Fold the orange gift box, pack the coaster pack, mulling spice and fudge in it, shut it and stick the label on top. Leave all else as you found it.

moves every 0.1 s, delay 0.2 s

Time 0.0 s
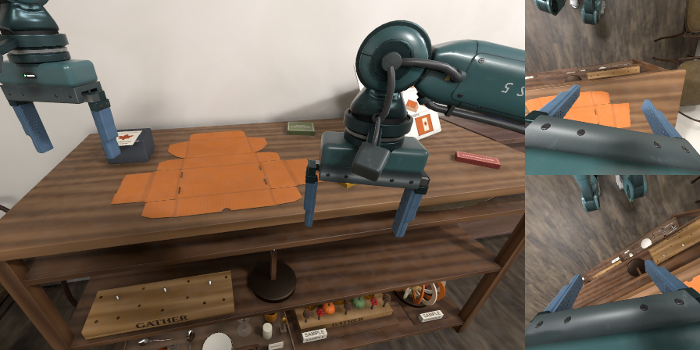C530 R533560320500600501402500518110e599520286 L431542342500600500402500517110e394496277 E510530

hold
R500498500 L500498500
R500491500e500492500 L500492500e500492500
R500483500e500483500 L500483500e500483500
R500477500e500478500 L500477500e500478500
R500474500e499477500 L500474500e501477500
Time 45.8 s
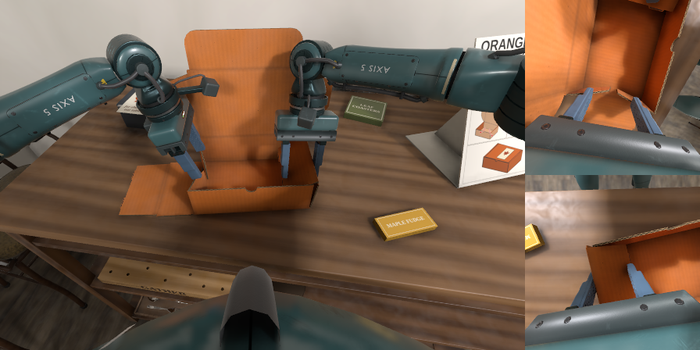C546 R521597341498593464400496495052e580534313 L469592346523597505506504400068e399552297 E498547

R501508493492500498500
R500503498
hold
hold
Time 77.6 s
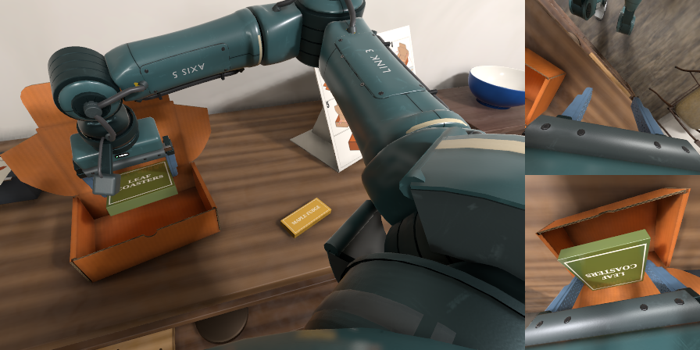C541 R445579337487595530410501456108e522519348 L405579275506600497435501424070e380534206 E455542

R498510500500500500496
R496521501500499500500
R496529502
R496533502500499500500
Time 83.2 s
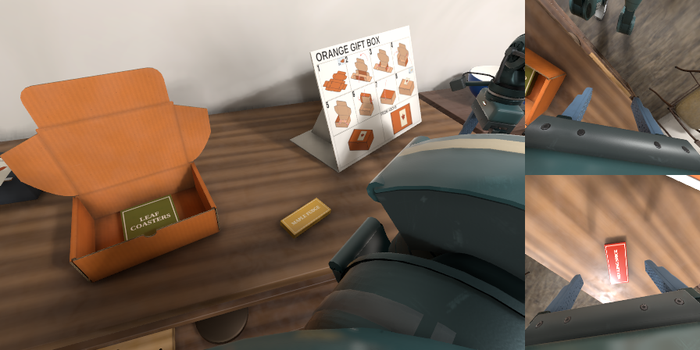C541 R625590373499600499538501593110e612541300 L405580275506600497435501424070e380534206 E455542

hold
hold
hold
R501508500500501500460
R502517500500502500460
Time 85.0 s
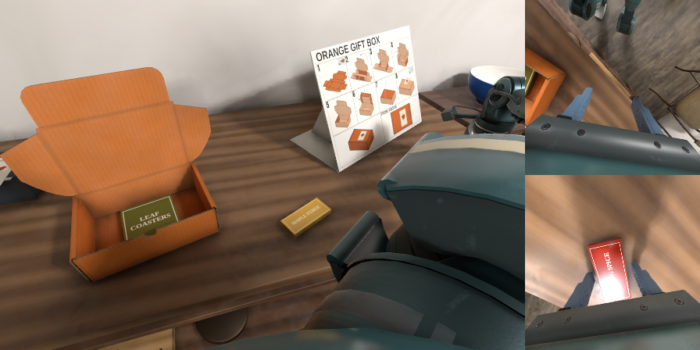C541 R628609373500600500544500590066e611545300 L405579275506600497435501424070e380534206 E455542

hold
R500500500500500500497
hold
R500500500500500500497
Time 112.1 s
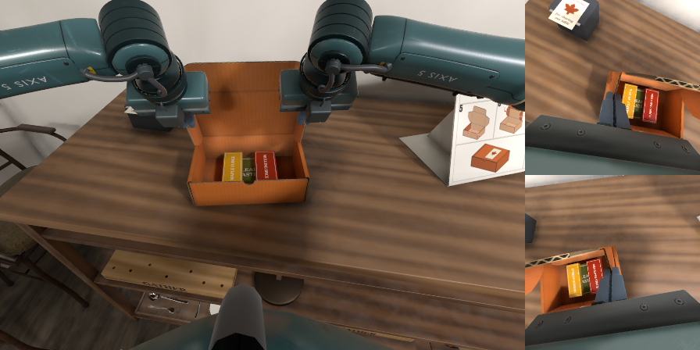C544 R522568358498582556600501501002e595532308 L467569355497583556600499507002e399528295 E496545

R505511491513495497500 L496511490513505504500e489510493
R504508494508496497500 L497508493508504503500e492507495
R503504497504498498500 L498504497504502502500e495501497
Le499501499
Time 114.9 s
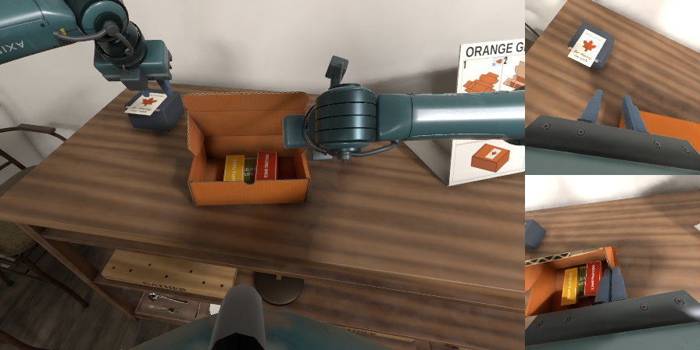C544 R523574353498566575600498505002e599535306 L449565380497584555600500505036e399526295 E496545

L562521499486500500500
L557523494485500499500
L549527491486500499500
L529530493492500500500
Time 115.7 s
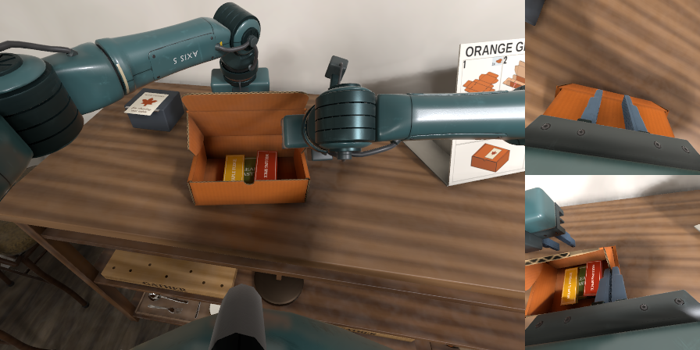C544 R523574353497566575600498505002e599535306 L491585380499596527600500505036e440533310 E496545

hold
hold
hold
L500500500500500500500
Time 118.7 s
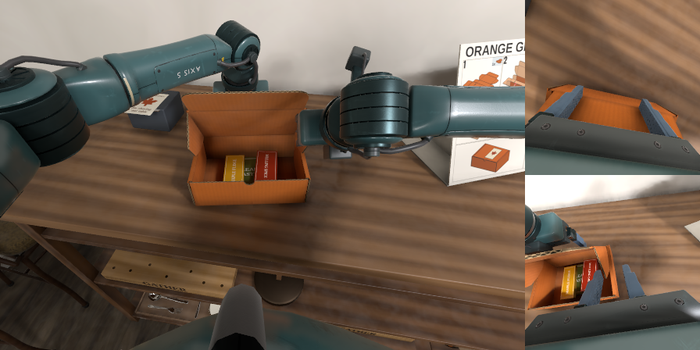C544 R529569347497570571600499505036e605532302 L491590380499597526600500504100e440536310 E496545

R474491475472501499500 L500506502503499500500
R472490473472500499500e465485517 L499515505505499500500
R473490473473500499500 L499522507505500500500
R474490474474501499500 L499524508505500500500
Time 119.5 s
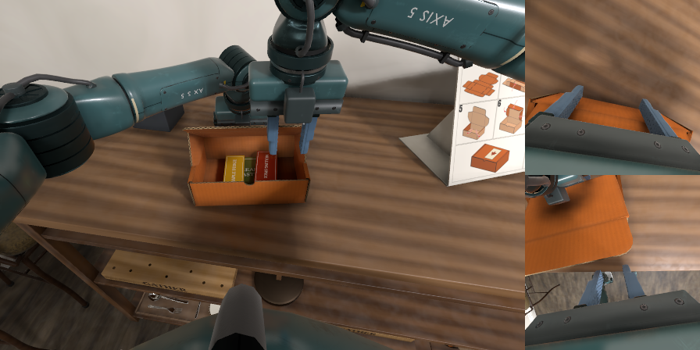C544 R511561328500600508600500503036e583523312 L490599383498594533600500505100e440541310 E496545

R499500500499500500500 L500514505
L500509503
hold
hold
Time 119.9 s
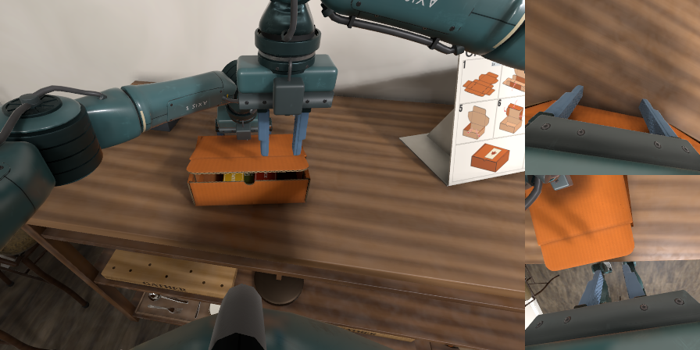C544 R508560326500600500600500503036e580521313 L490604386498593536600501505100e442543310 E496545

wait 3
R500501501
hold
hold
R500503502
R500515507
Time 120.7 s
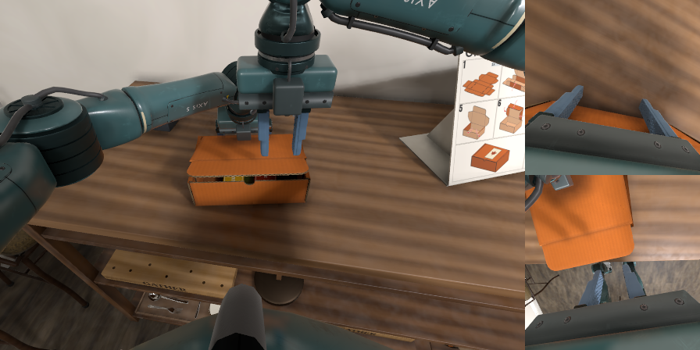C544 R508560326500600500600500503036e581521313 L490604386498593536600500505100e442544310 E496545

R500528511
R500534508
R500535504
R500536501 L499505502502500500500
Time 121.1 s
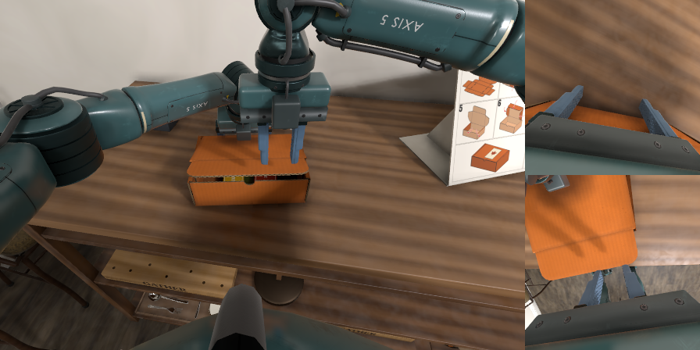C544 R508568329500600500600500503036e581524313 L490604386498593536600500505100e442544310 E496545

R500537501 L499505503503499500500
R500536500 L500503503505499500500
R500531500 L501501502505500499500
R500528500 L501500502504500499500
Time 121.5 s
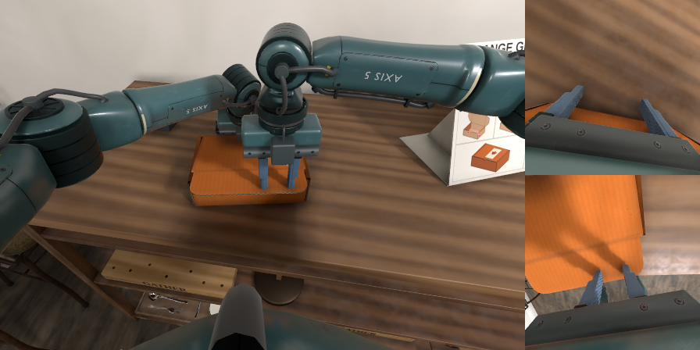C544 R508584329500600500600500503036e582532314 L490605386497592539600501505100e442544310 E496545

R500526500 L500500502503499500500
R500526500
R500528500 L500501500501500499500
R500528500 L500501500500500499500
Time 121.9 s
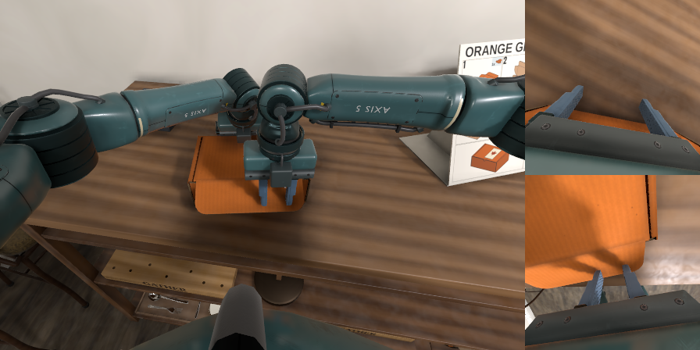C544 R508595330500600501600500503036e582538314 L490605387497590543600501505100e440544310 E496545

R500525502500501500500 L500502499498500499500
R500513504 L501501497497500500500
R500501505 L501499496496500500500
R500489505 L502497496
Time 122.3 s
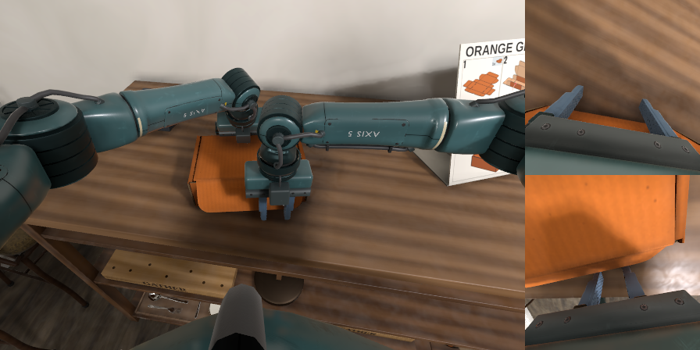C544 R508605329500600500600500503036e581544314 L490605387498591542600500505100e440544310 E496545

R500478506 L502494495498500500500
R500472506 L502490494498501500500
R500471508 L502488494498501500500
R500473512 L501490495
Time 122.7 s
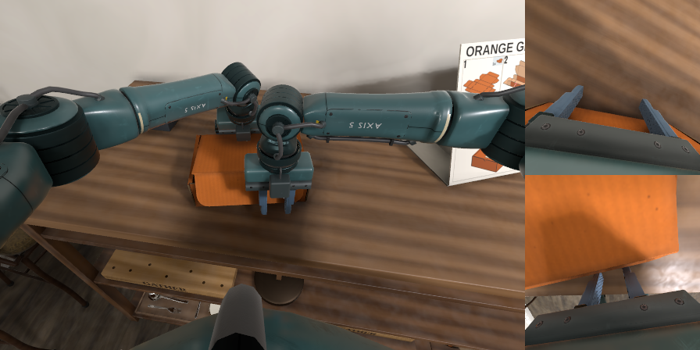C544 R508600330500600499600500503036e581542314 L490604385498593537600500506100e441543310 E496545

R499477515 L501493495
R499484517 L500495497
R499490519
R499495520 L501501500
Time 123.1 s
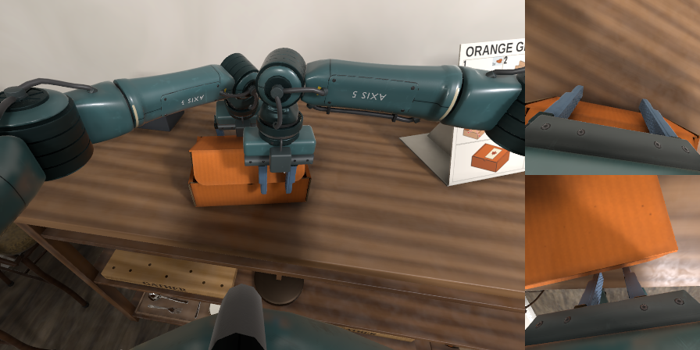C544 R508590335500600500600500503036e581537314 L490600384498593536600500506100e440541310 E496545

R499497518 L501505502
R500498512 L500509503
R500498508 L500513503500500500500
R500498505502500500500 L499515504
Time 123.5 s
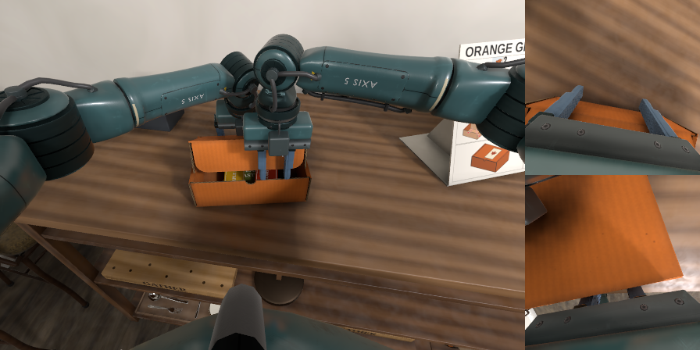C544 R508589342500600499600500503036e578536315 L491600384498593536600500505100e440541310 E496545

R499498503503500500500 L499514504
R499498503507501501500 L499514505503500501500
R500498504512501501500e507492498 L500513505505500501500
R500497505516500501500 L499511505507500501500
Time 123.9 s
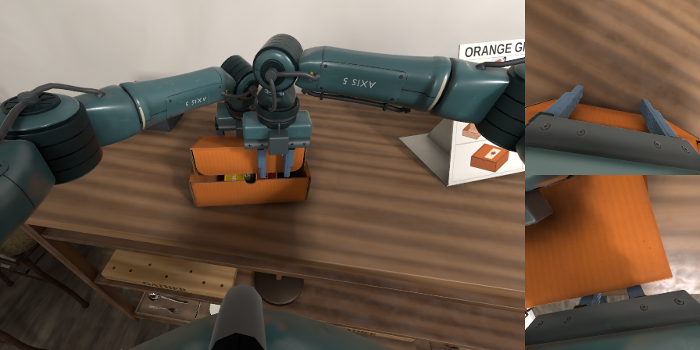C544 R508589343501600503600499503036e578536316 L490602385499594535600500505100e442543311 E496545

R500497505518500501500 L499509504507501501500
R500497502516501501500 L499508504507501501500
R500496498512501501500 L499507504507501501500
R500495490 L499506504507500502500
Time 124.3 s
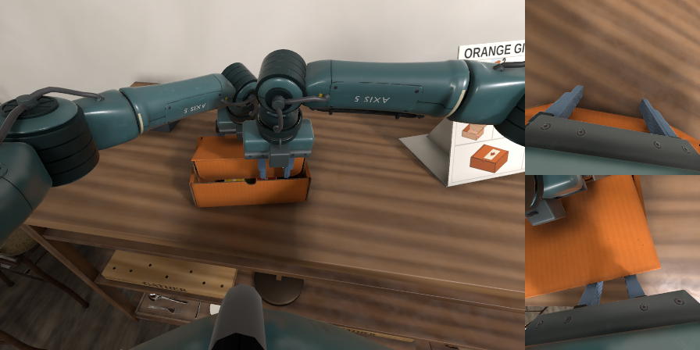C544 R508589344500597525600499504036e581534314 L491604387499591541600499505100e440543310 E496545

R501494482 L499506505508500502500
R501491475495501500500 L499504505510501501500
R501488468490500500500 L499500505511501501500
R501484466486500499500 L499499505512500501500
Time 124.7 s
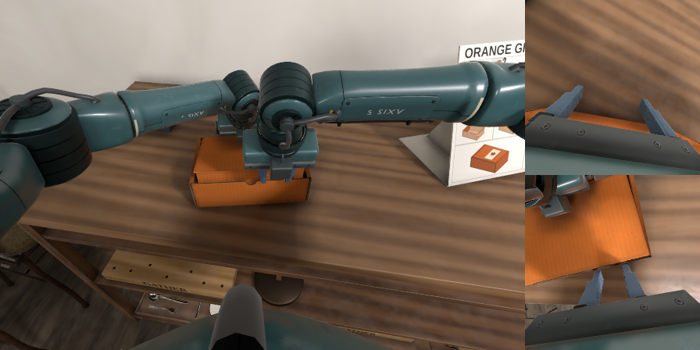C544 R508587337499595532600500503036e583533313 L490604388498587549600499506100e438543310 E496545

R501481467484500499500 L499499505512500501500
R501480470484500499500 L499499505512501501500
R501482474485500499500 L499499505510501501500
R500489485490500500500 L499500504507500501500
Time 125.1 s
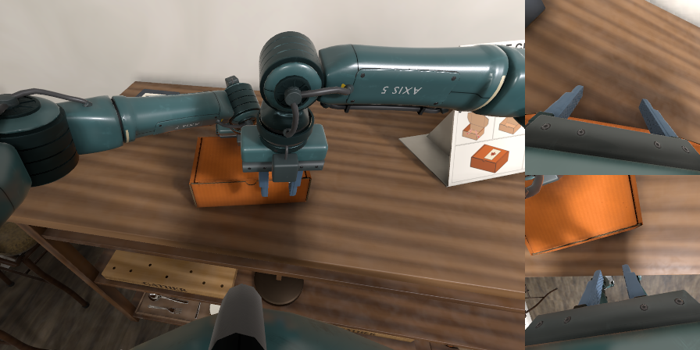C544 R509580323500599512600500503036e584531313 L490602390497578562600499505100e435543310 E496545

R500497496
L499504502
hold
L499504501500500500460
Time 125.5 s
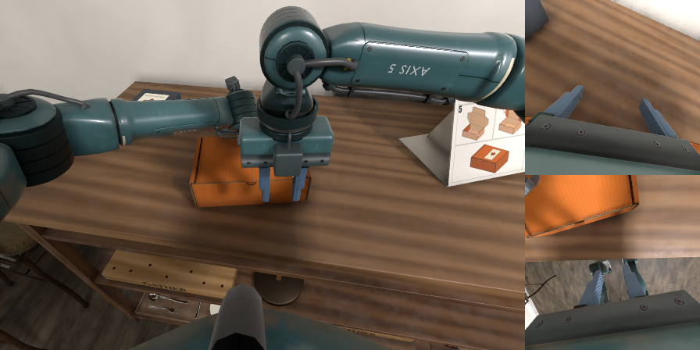C544 R509576317500600500600500503036e583529313 L490601390497574567600500505100e434543310 E496545

L499501498496500500460
L499496494491500500460
L500482487487500499460
L501469482484500499460
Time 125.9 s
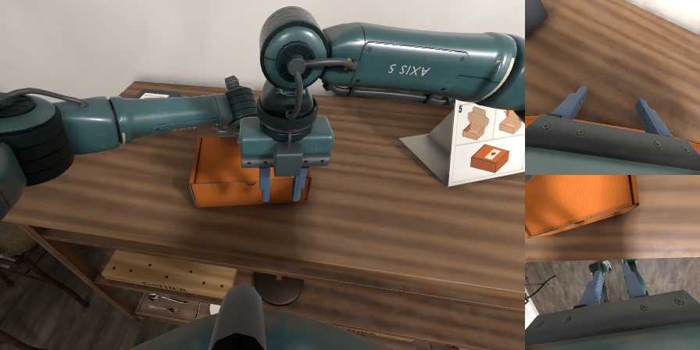C544 R509576317500600500600500503036e583529313 L490601389496577563600500505082e434542309 E496545

L496462482486503501460
L490460485490507503468
L477467494498514506500
L467475502506521509500
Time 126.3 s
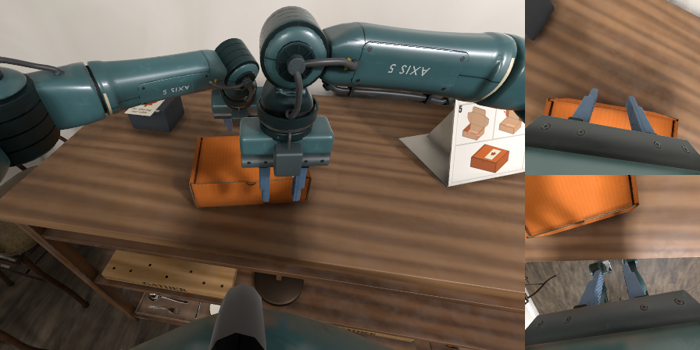C544 R509576317500600500600500503036e583529313 L489587382498589546600502502046e433535309 E496545

L461479507510524511500
L461482507510524511500
L461484507510523512500
L461488507510523513500
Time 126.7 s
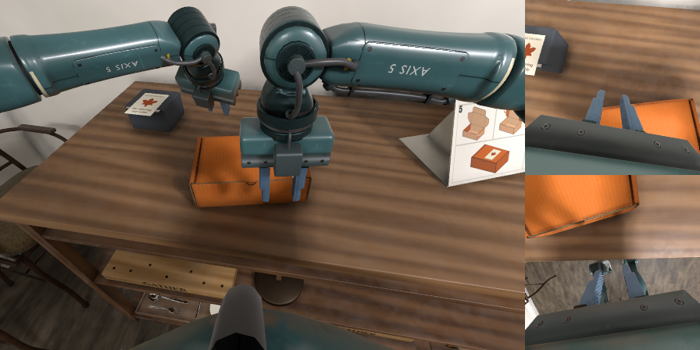C544 R509576317500600500600500503036e583529313 L475576383501584554595517472028e419529306 E496545

L461491507511522515500
L461494507512521515500e470497480
Re500495499 L461498507512521515500
L461501507512521516500
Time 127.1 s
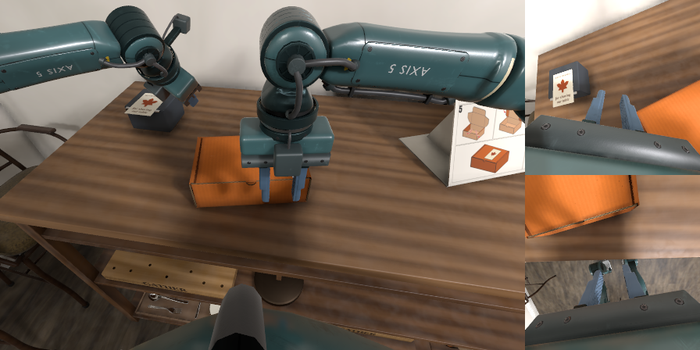C544 R509576317500600500600500503036e583529313 L457571386505575565574541447028e403527298 E496545

L461504507512520517500
L462508506512519518500
L461512506513517518500
L461516506513516518500
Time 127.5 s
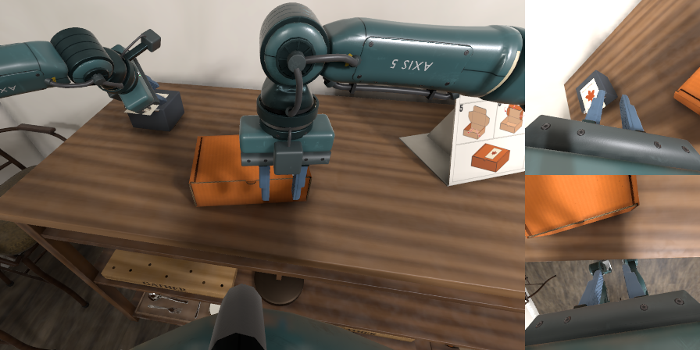C544 R509575317500600500600500503036e583528313 L440571389510564576542566438028e391528289 E496545

L461518506513516519500
L465517506512515518500
L472514504509511514500
L482509503506507509500
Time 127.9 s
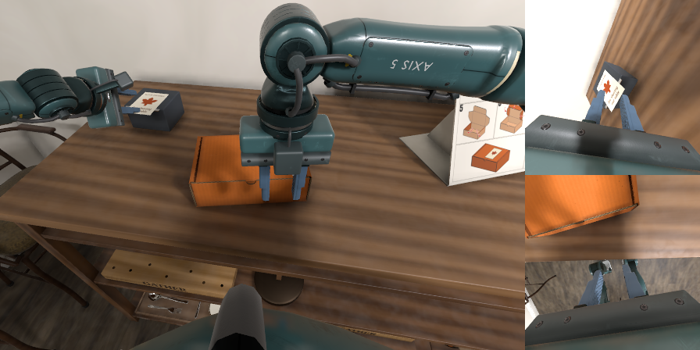C544 R509575317500600500600500503036e583528313 L421579392515550585502586449028e382534279 E496545

L491504502503504504500
hold
hold
hold
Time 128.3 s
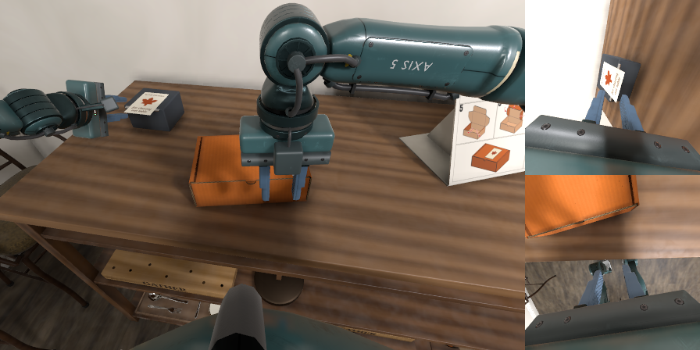C544 R509575317500600500600500503036e583528313 L416582393517547587491588454028e381535278 E496545

hold
hold
L501499501
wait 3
L500507503
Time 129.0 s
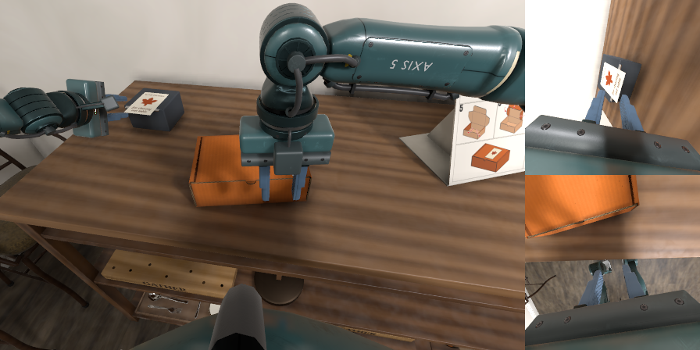C544 R509575317500600500600500503036e583528313 L416582393517547587491588454028e381535278 E496545

L501515506
L502520510500499500500
L502519513e510511512
L503511516e513504516
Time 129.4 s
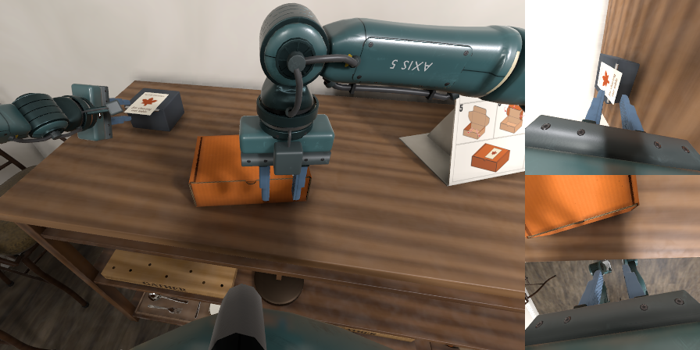C544 R509575317500600500600500503036e583528313 L417586395517547587491588454028e382537280 E496545

L503505517e514499516
L503501516e514496516
L502501514e513496514
L502500508e508498509
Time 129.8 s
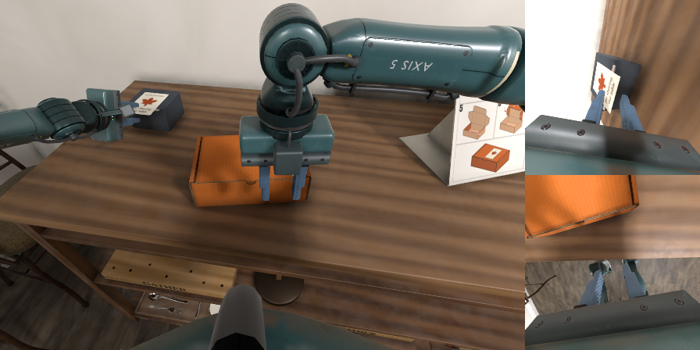C544 R509575317500600500600500503036e583528313 L418591402517547587492588454028e387540286 E496545

L501500502e502500502
Le500500500
L499500500
hold
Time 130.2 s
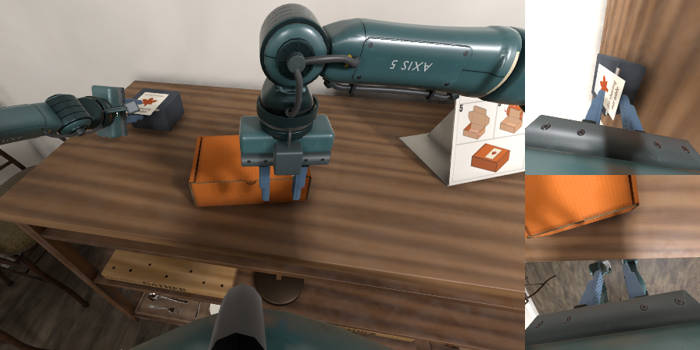C544 R509575317500600500600500503036e583528313 L419591405517547587492588454028e391538290 E496545

L500500500500500500472
hold
hold
hold
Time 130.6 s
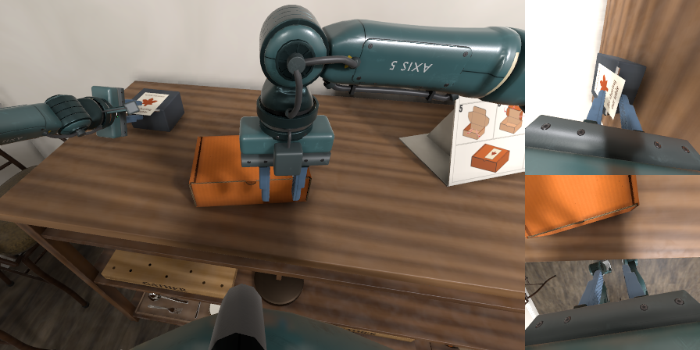C544 R509575317500600500600500503036e583528313 L419591405517547587491588454021e391538290 E496545

hold
hold
L499506498
L499499497
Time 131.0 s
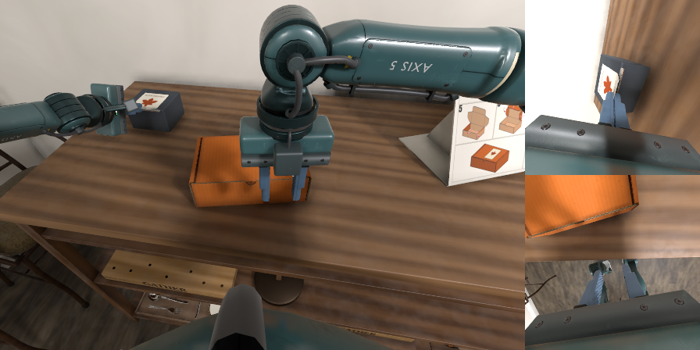C544 R509575317500600500600500503036e583528313 L419589406517546587492589455000e391538290 E496545

L499491495
L499481494499499501500
L500475494
L503470492
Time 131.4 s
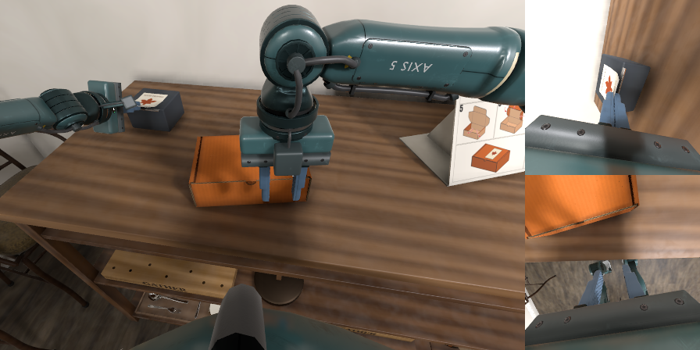C544 R509575317500600500600500503036e583528313 L418585404516547587491588454000e389535288 E496545

R500500502 L509466489e493480490
R500499508 L525469481500498500500e492488489
R501498518500499500500 L539475474501497500500e492500491
R502497532500499501500 L547477471502496500500e495500494
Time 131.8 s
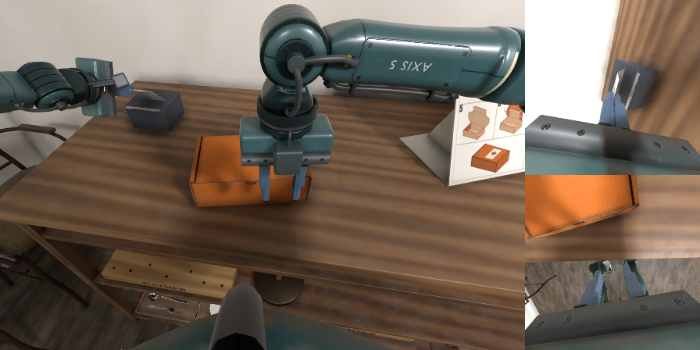C544 R509575318500600500600500503036e583528313 L421573400515547587491588454000e387528285 E496545

R502495543501498501500 L548479469502496500500e501498501
R503487549501498501500 L551483468502496500500e507496507
R503477549502498501500 L552489467502496499500e513496513
R502463538503499501500 L552494468502495500500e517498518
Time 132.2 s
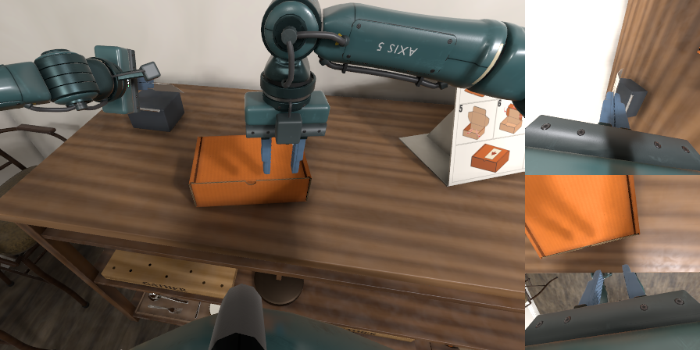C544 R510573333499600500600501505036e582528313 L442563387510544589494590456000e385527283 E496545

R500451527504501499500 L552499468502495500500e525499524
R495451525505502499500 L553505467502496500500e532499527
R489464529505502499500e472475499 L551510467502496500500
R484494536505501499500e469486501 L550516468501496500500
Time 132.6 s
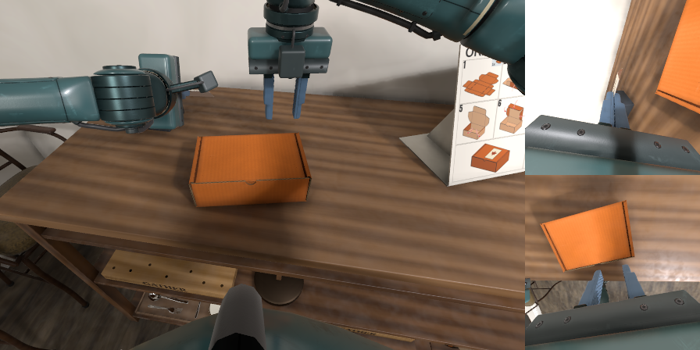C544 R510556349499600504600501505036e577521313 L465560372504541591498591459000e393526291 E496545

R480522540505500500500 L549518469501496500500
R480534538504499500500 L546520471502496500500
R484532531503499500500 L539518476502496500500e551499518
R488525522503500500500 L529514481501497500500e544487511
